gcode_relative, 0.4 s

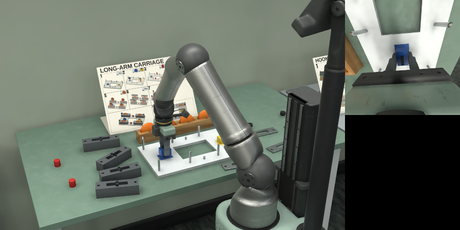R 144 -469 42, 1 0 -100, 0 100 0, 29. Base. Camera 704 950 959, -35 -82 -45, -92 40 -3

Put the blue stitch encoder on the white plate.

G91 G1 X-0.2 Y0.1 Z-5.7 A0.0 B0.0 C0.0 S0.2
